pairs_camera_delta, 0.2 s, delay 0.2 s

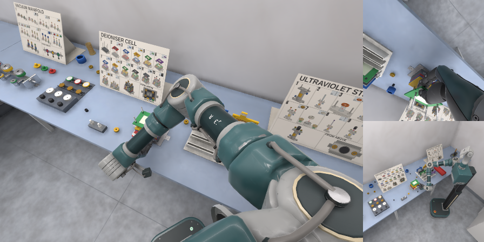R -134 64 718, 38 -73 57, -9 58 81, 0, tips 14 40 124, 24 53 125, 7 54 126, -10 43 56, -22 41 51. Base. Head -27 55. Camera 718, 0 -57 -82

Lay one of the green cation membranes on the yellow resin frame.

position x=+0 y=+6 z=+9 rotation rx=+0.1 ry=+0.0 rz=+0.0 grip=+1 thumb thumb_x=+7 thumb_y=+37 thumb_z=-21 index index_x=-4 index_y=-18 index_z=-9 middle middle_x=-3 middle_y=-24 middle_z=-16 ring ring_x=+0 ring_y=+0 ring_z=+0 little little_x=+1 little_y=+0 little_z=+0 | base forward=+0 left=+0 turn_left=+0.0
